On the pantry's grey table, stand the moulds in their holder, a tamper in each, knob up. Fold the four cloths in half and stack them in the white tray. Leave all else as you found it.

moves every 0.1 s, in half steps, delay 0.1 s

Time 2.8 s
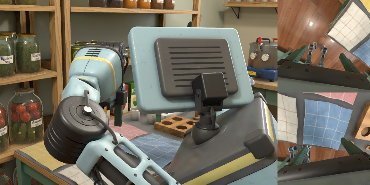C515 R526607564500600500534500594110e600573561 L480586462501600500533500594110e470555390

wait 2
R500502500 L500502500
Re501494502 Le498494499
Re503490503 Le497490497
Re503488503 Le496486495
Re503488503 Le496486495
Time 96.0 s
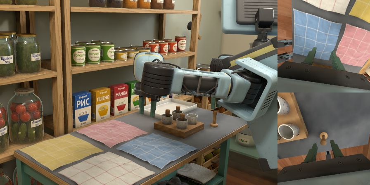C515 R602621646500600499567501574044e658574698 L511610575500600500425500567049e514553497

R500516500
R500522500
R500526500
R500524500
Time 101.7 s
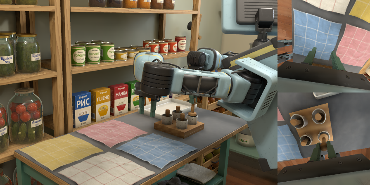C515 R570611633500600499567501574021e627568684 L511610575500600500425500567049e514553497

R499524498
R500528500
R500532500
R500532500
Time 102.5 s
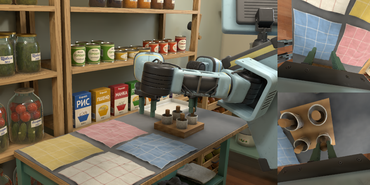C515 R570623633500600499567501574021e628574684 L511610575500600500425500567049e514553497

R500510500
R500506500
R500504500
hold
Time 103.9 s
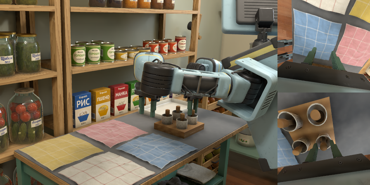C515 R570623633500600499567501574040e628574684 L511610575500600500425500567049e514553497

R500452500500498500500 L499500496
R505452503502490499500 L498500494
R510460505502480499500 L500502492
R512478507500472500500 L499502490
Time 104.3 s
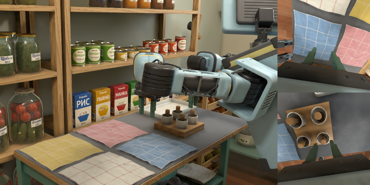C515 R571613634500600500561500580040e628568684 L511610573500600500425500567049e515554496

R513494509500468500503e514490510 L499500490
R513500509500468500500 L496500489
R515498508500468500500 L496502487
R514498506500468500500 L497502484
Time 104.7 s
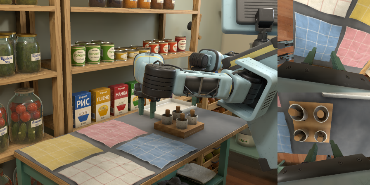C515 R574612635500600500539500592043e631567686 L510611571500600500425500567049e516554493

R514498506500468500500 L497502484
R515500508500466500500 L497502482
R513500509500468500500 L498504480
R513500509500468500503 L497502478
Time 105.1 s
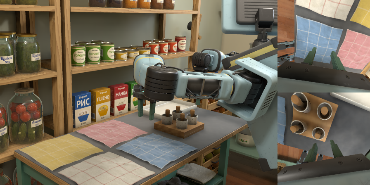C515 R577612637500600500515500599043e633568688 L510611567500600500426500567049e517556490

R514498506500468500500 L495502476
R514498506500468500500 L495502478
R513500509500468500500 L497504478
R515500508500468500500 L497504478
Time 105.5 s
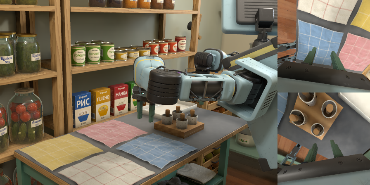C515 R580612639500600499490501599046e636568690 L509612562500600500425500567049e519557485

R514498506500468500500 L495502478
R514498506500468500500 L496502480
R513500509500468500500 L497502482
R513500509500468500500e515494508 L497502484
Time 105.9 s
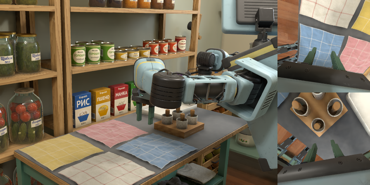C515 R583612640500600499465501594046e640568692 L508612557500600500425500567049e521559481

R513500509500468500503 L498502486
R515498508502468499500 L498502488
R514498506502468499500 L497502490
R512498507501468502500 L497500490
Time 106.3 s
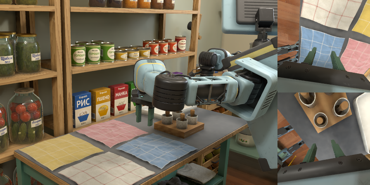C515 R587611642500600500443500582049e642568693 L508613554500600500425500567049e523559479

R512500507500470500500 L500500492
R510500505500476500500 L500500494
R507500504500482500500 L499500496
R506500505500486500500 L499500496
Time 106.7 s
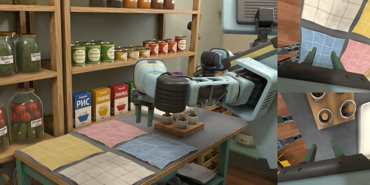C515 R589611643500600500428500570049e645568694 L507613553500600500425500567049e524560477

R505500503500492500500
R502500501500496500500
hold
hold
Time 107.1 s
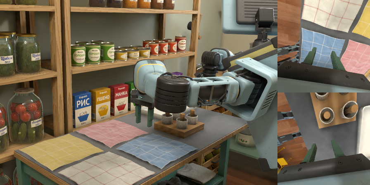C515 R589611643500600500425500567049e646568695 L507613553500600500425500567049e524560477

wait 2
L502500501 B500501500
L503500503 B500502500
L504502505 B500503500
L504502505 B500504500
L506500506 B500505500
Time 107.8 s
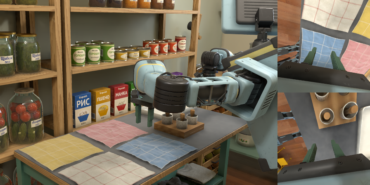C515 R589611643500600500426500567049e645568694 L508613553500600500425500567049e522560477

L509500508 B500506500
L509500510 B500506500
L507500510 B500507500
L510500512 B500508500
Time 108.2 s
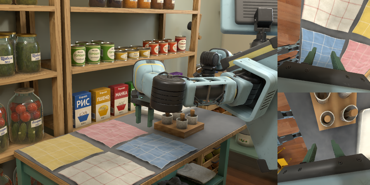C515 R587611641500600500425500567049e643568692 L508613553500600500425500567049e520559476

L512500513 B500508500
L512500513 B500509500
L513500515e495490512 B500510500
L514500517e494488514 B500511500
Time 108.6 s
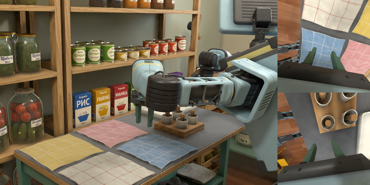C515 R584611638500600500425500567049e640568689 L508613553500600500425500567049e515558476

L514500517e493490512 B500511500
L515500516 B500512500
L516498518 B500513500
L517500520 B500513500
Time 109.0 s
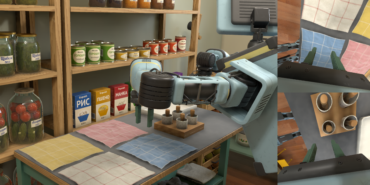C515 R581611634500600500426500567049e637568685 L507613553500600500425500567049e510556475

L519502519 B500513500
R500500500 L519500521 B500514500
L520500523 B500515500
L519500521 B499515500
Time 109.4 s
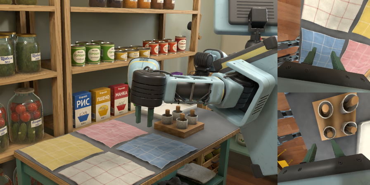C515 R577611630500600500425500567049e632568680 L507613553500600500425500567049e504555476

L521500521 B499515500
L522500523 B500516500
L522500525 B500516500
L520500525 B500516500
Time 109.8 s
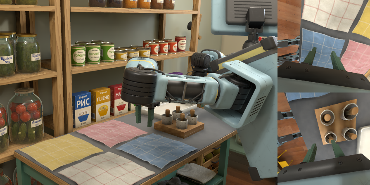C515 R572611624500600500426500567049e628568675 L508613553500600500425500567049e497554476

L522500525 B500517500
L522500525e492488530 B500517500
L522500525e493486531 B500517500
L522500525e493490531 B500517500
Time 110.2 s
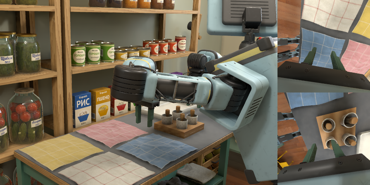C515 R567611619500600500426500567049e623568669 L507613553500600500425500567049e490551478

L523500526e494490533 B500517500
L522500525 B500517500
L522500525 B500517500
L523500526 B500517500
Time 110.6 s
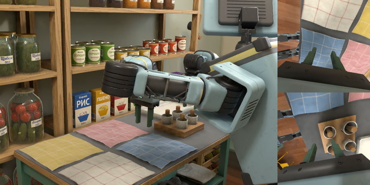C515 R562611613500600500425500567049e617568664 L507613553500600500425500567049e483549480

L522500525 B500516500
L522500525 B499516500
L522500525 B499517500
L522500523 B500517500
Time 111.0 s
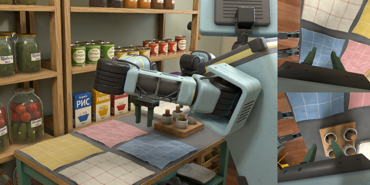C515 R557611608500600500426500567049e613568658 L508613553500600500425500567049e478548482

L519500521 B500516500
L520500525 B500515500
L522500525 B500515500
L519500521e503488530 B500515500
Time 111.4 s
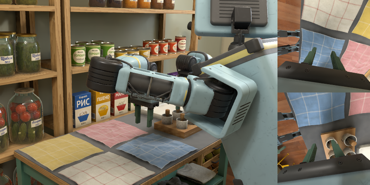C515 R552611602500600500426500567049e608568653 L507613553500600500425500567049e473548484

L519500521 B500515500
L519498521 B500514500
L519500519 B500514500
L519500519 B500513500
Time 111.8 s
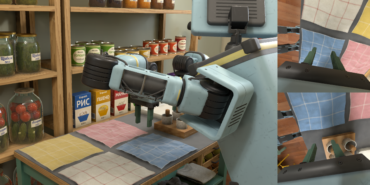C515 R548611598500600500425500567049e604568648 L507613553500600500425500567049e469546486

L516500518 B500513500
L516500518 B500512500
L515500516 B500511500
L515500516 B500510500
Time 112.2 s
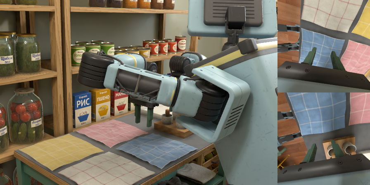C515 R544611593500600500426500567049e600568644 L507613552500600500425500567049e467546488

L513500515 B500510500
L512500513 B500510500
L510500512 B500509500
L510500512 B500508500
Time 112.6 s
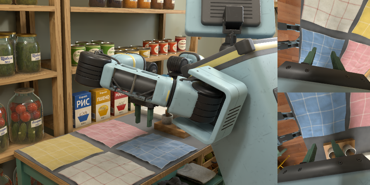C515 R541611590500600500426500567049e597568641 L507613552500600500425500567049e465545489

L510500512 B499507500
L509500510 B499506500
L509500508 B500505500
L506500506 B500504500
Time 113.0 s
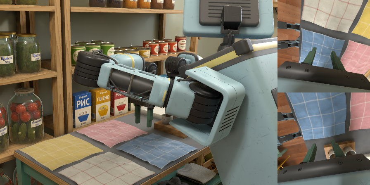C515 R540611588500600500426500567049e595568639 L507613552500600500425500567049e464545489

L504500507 B500504500
L504500505 B500503500
B500502500
L501500502
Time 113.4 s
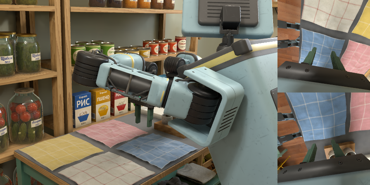C515 R538611587500600500425500567049e595568638 L507613552500600500425500567049e463545490

hold
hold
L502500499
hold
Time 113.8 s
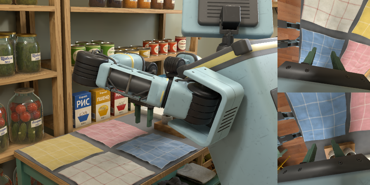C515 R538611587500600500426500567049e595568638 L507613552500600500425500567049e463545490

L500500500
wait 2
R500506500 L500506500
R500512500 L500512500
R500522500 L500522500
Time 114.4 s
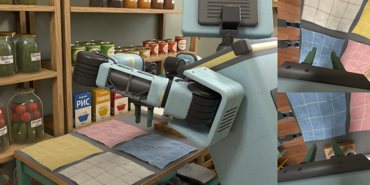C515 R538612587500600500426500567049e595569638 L507614552500600500425500567049e463546490

R500534500 L500534500
R502546499 L501548502
R502556499 L501556502
R499566498 L500564500
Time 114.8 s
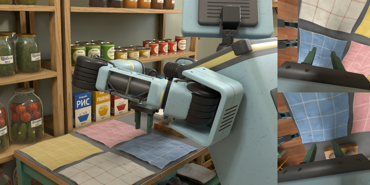C515 R539620587500600500426500567049e596574638 L507622552500600500425500567049e462552492

R499570498 L498570501e499534511
R499566498 L498568501e499532509
R500558500 L500558500e501530510
R502546499 L500546500
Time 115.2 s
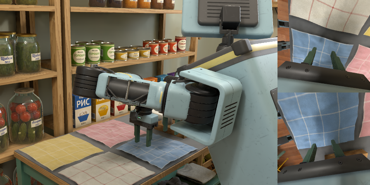C515 R539635586501600500426500567049e597582637 L507637552500600500425501567049e462559494

R500534500 L501534502
R500524500 L500526500
R500516500 L500516500
R500512500 L500512500
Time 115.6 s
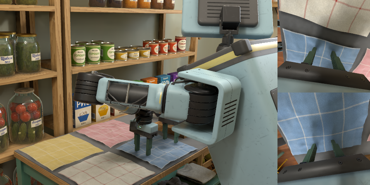C515 R539642587500600500426500567049e597585636 L507644553500600500425500567049e463563495

R500510500 L500510500
hold
hold
hold
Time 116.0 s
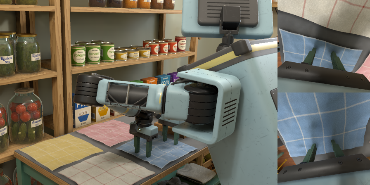C515 R539644587500600500426500567049e597586636 L508646553500600500425500567049e463564495

R500504500 L500504500
R500506500 L500506500
hold
hold
R500504500500500500493 L500506500500500500493
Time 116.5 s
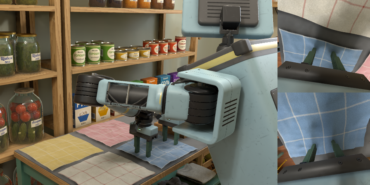C515 R539644587500600500426500567049e597586636 L508646553501600500426501567049e463564495

R500504500500500500490 L500504500500500500490
R500504500500500500492 L500504500500500500490
L498504501501500502496
hold
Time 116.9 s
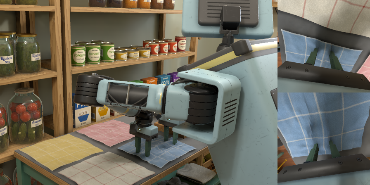C515 R539644586500600500426500567035e597586636 L508646552500600500426501567035e463564495

hold
hold
R500504500500500500493 L498504501500500500493
hold
hold
